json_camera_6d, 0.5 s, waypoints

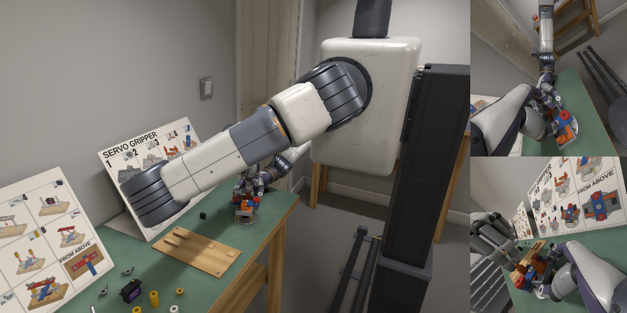R 44 142 1048, -15 62 -77, -99 -5 16, 47, tips 16 15 124, 24 77 125, 6 77 125, -10 43 56, -22 42 51. L 51 95 975, 1 92 39, -28 38 -88, 26, tips 15 -26 124, 24 -68 125, 7 -68 125, -10 -40 67, -22 -39 59. Base. Camera 596, -1 -92 -39
{"right": {"position": [0.044, 0.142, 1.048], "rotation": [-0.061, -0.786, -0.615, -0.987, -0.046, 0.156], "gripper": 0.047, "thumb": [0.016, 0.015, 0.124], "index": [0.024, 0.077, 0.125], "middle": [0.006, 0.077, 0.125], "ring": [-0.010, 0.043, 0.056], "little": [-0.022, 0.042, 0.051]}, "left": {"position": [0.051, 0.095, 0.975], "rotation": [0.959, 0.099, -0.264, -0.282, 0.379, -0.881], "gripper": 0.026, "thumb": [0.015, -0.026, 0.124], "index": [0.024, -0.068, 0.125], "middle": [0.007, -0.068, 0.125], "ring": [-0.010, -0.040, 0.067], "little": [-0.022, -0.039, 0.059]}, "base": [0.000, 0.000, 0.000]}

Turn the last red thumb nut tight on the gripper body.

{"right": {"position": [0.044, 0.141, 1.047], "rotation": [-0.060, -0.786, -0.615, -0.987, -0.046, 0.156], "gripper": 0.032, "thumb": [0.017, 0.030, 0.122], "index": [0.023, 0.070, 0.124], "middle": [0.006, 0.071, 0.123], "ring": [-0.010, 0.043, 0.056], "little": [-0.021, 0.042, 0.051]}, "left": {"position": [0.065, 0.101, 0.975], "rotation": [0.948, -0.134, 0.288, 0.318, 0.370, -0.873], "gripper": 0.027, "thumb": [0.015, -0.026, 0.124], "index": [0.024, -0.068, 0.125], "middle": [0.007, -0.068, 0.125], "ring": [-0.010, -0.040, 0.067], "little": [-0.021, -0.039, 0.059]}, "base": [0.000, 0.000, 0.000]}
